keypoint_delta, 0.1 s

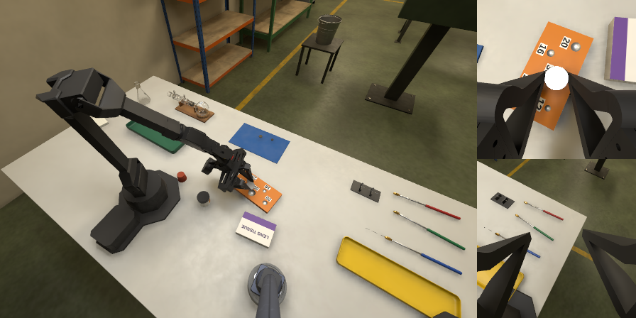R 672 438 94, 10 69 72, 99 -13 -2, 66. L 35 607 359, 57 82 -12, -32 8 -94, 29. Camera 661, 0 79 61, 100 0 0

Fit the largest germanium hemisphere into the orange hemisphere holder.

R500500500 L501508497500500504497501496
